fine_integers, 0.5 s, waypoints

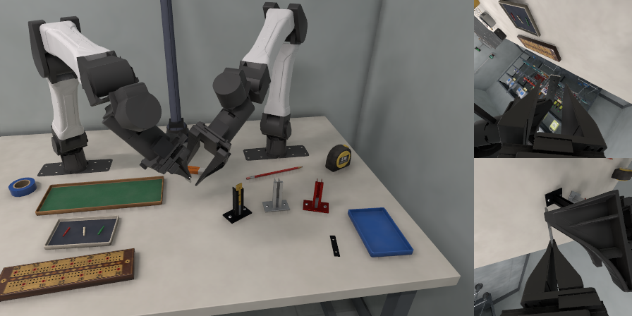R 374 30 153, 4 65 -76, -53 66 54, 2. L 340 39 128, 53 -66 -54, 46 75 -47, 40. Camera 967 58 548, -85 11 -52, 13 99 -1
37388,3026,15274,-7324,26533,9623,171,34041,3924,12759,3360,22395,-8450,3973

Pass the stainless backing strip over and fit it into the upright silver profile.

37386,3021,15269,-7329,26535,9617,41,31823,8391,14577,3073,22697,-8125,3973
